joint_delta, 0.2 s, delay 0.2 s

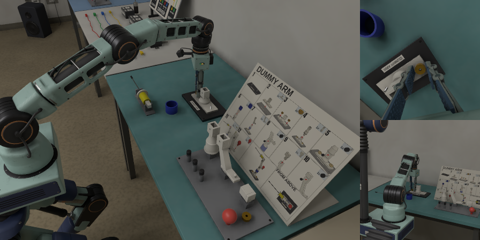R joints -12 64 11 38 -10 78 38, 693 186 44, 0 0 -100, 32 95 0, 30. Torso joints 218. Base. Camera 203 -707 716, 32 70 -64, 91 -41 0

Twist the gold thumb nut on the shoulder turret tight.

R525512590489416515015500 T499 B500500500
